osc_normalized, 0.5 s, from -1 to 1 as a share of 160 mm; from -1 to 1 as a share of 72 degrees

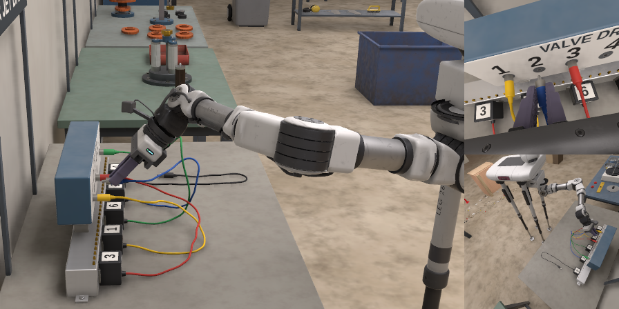R 828 -372 157, 65 -17 -74, -26 -97 0, 13. Base. Camera 1155 1042 760, -36 -86 -35, -93 38 3

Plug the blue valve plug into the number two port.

[0.009, -0.003, -0.067, 0.000, 0.000, 0.000, 1.00, 0.000, 0.000, 0.000]
